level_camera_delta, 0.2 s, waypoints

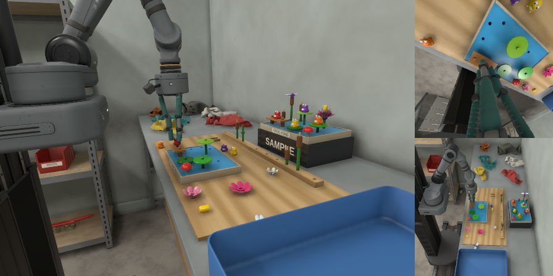R -109 188 728, 0 100 0, 100 0 7, 20. Base. Camera 279, -1 26 96, 100 5 0

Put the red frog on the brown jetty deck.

R500504500500500500494 B500500500
